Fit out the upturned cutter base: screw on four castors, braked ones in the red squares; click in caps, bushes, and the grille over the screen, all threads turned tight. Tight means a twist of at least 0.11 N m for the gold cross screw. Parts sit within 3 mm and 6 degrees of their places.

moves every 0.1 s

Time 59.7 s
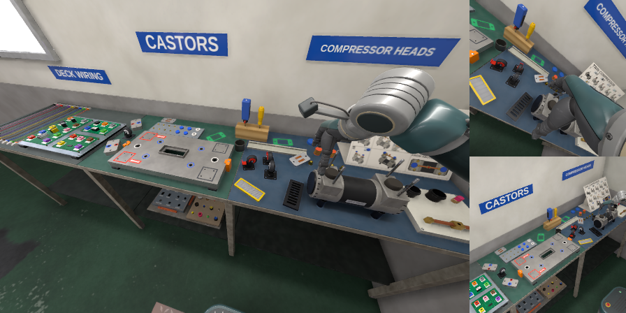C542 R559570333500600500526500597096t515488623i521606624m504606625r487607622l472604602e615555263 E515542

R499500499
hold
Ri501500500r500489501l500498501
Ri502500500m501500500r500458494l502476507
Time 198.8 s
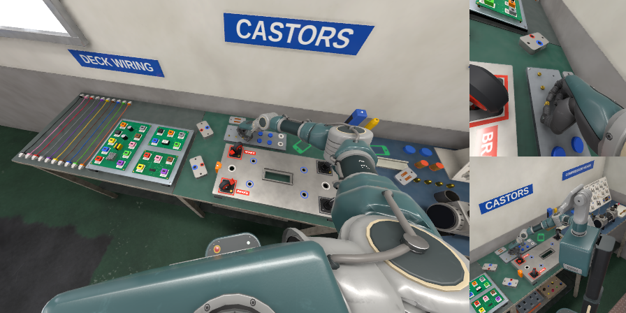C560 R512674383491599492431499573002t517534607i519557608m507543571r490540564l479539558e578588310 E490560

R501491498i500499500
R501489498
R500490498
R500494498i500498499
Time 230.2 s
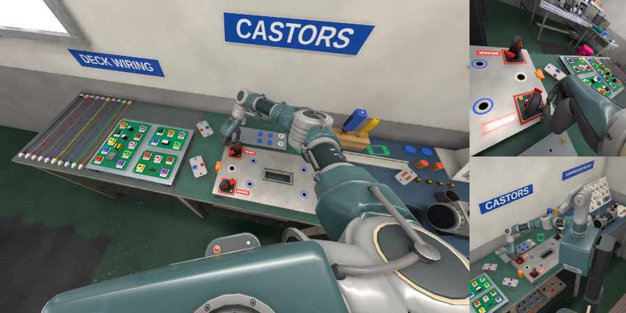C560 R497658360508598481417496444002t518534606i518557608m506544572r490540564l478539557e552585320 E490560

R502516497
R502509498
R501505498
hold
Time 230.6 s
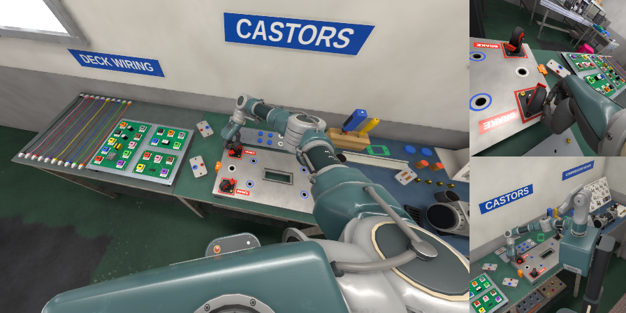C560 R497663360507598482417496445002t518534606i518557608m506544572r490540564l478539557e549587319 E490560

hold
hold
R501499497
R501501497
R501504497
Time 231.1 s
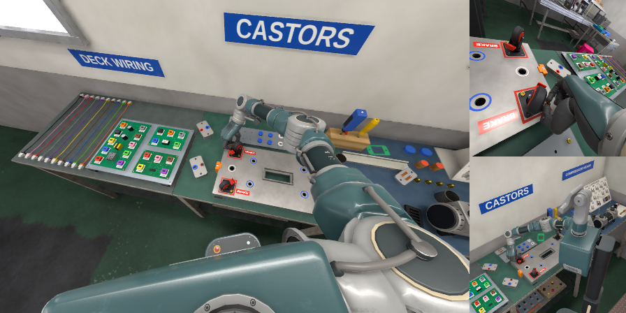C560 R497663360507598482417496445002t518534606i518557608m506544572r490540564l478539557e549587319 E490560

R501505497
R502503497
hold
hold
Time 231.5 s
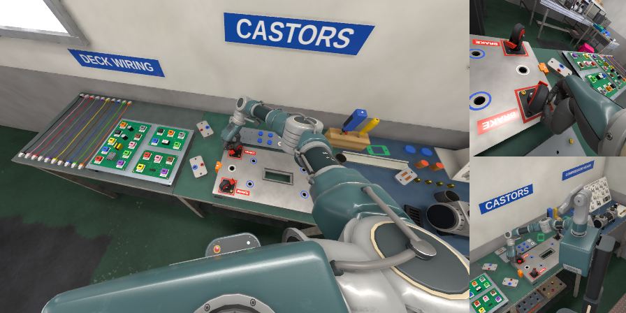C560 R497665360507598482417496445002t518534606i518557608m506544572r490540564l478539557e548588319 E490560

R501499498
hold
R501499497500499500500
hold
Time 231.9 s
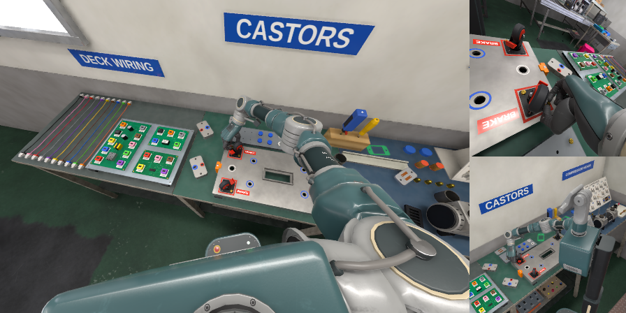C560 R497665360508598482417496444002t518534606i518557608m506544572r490540564l478539557e548588319 E490560

R501499497500500500500
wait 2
R502500498
R502501497
R501501497
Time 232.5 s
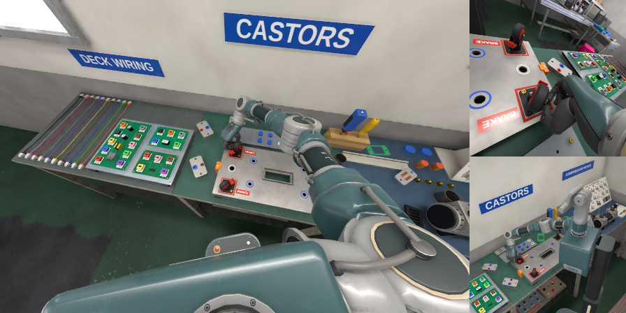C560 R497665360508598482417496444002t518534606i518557608m506544572r490540564l478539557e547588319 E490560

hold
hold
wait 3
Rt500499500i500501500
Rt500498500i500502500
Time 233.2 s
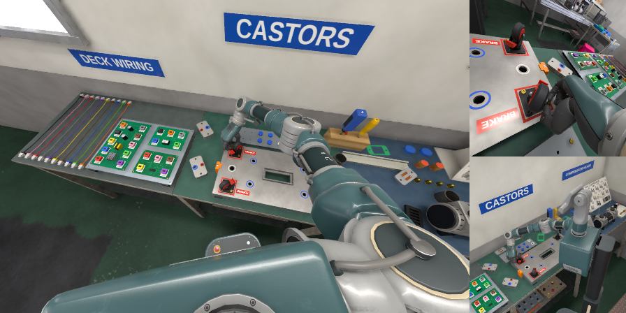C560 R497666360508598482417496444002t518534606i518557608m506544572r490540564l478539557e547588318 E490560

Rt500497500i500503500
Rt500497500i499503500
Ri499504500m500500501r500500501l500500501
Rm500500502r500500502
